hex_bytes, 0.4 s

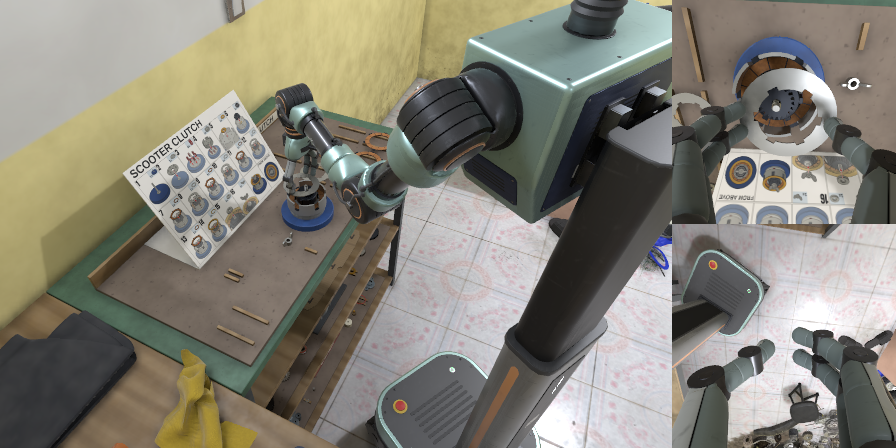R 450 783 993, 0 100 1, 29 -1 96, 16, tips 0 -17 146, 12 16 147, -12 16 147. L -102 796 958, 0 100 0, -47 0 -88, 73, tips 0 47 145, 12 -43 147, -12 -42 147. Base. Camera 940, -1 71 70, 100 1 0

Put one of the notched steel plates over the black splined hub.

800800800800800800E0280080080080080080080080080084475D81D7FD7FF7968A4800800800800800800800800800800800800
